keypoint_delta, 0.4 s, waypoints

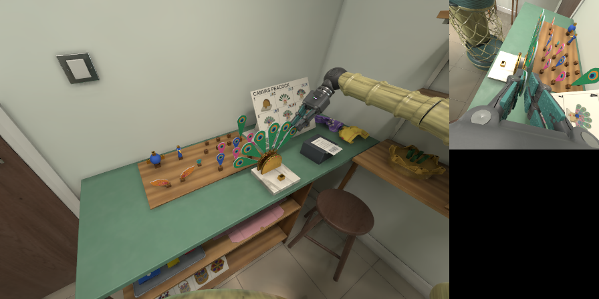R 306 398 662, -62 69 -38, -52 1 86, 13. Base. Head 0 39. Camera 596, 0 63 78, 100 0 0

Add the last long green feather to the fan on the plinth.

R530456514486499516494500520 B500500500
